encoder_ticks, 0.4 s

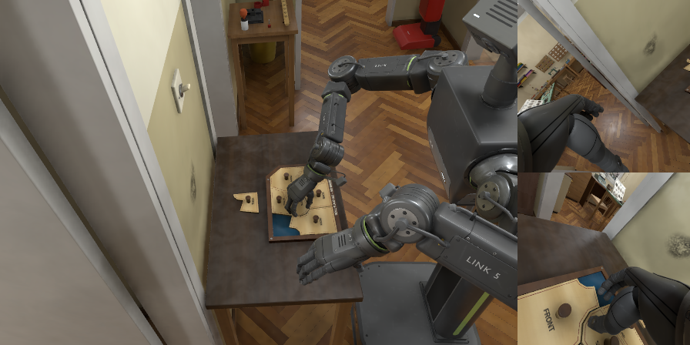R joints 66 39 -96 116 32 -58 60, 452 -40 855, -1 0 -100, 85 53 -1, 34, tips 13 16 105, 20 63 106, 5 63 105, -8 34 55, -18 33 50. L joints 18 108 4 127 95 -67 40, 413 338 1175, 0 0 -100, -100 0 0, 81, tips 13 10 103, 18 -89 104, 3 -90 105, -11 -90 102, -24 -88 86. Torso joints 743. Base. Camera 484 696 1806, 8 -68 -73, -100 -5 -6
2799,2487,958,3366,2412,1387,2736,34,13,16,105,20,63,106,5,63,105,-8,34,55,-18,33,50,2247,3282,2098,3493,3128,1285,2503,81,13,10,103,18,-89,104,3,-90,105,-11,-90,102,-24,-88,86,743,0,0,2048

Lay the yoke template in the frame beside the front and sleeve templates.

2792,2377,1035,3143,2388,1165,3041,35,13,15,105,20,63,106,5,63,105,-8,34,55,-18,33,49,2248,3282,2099,3493,3130,1284,2502,81,13,10,103,18,-89,104,3,-90,105,-11,-90,102,-24,-88,86,743,0,0,2048
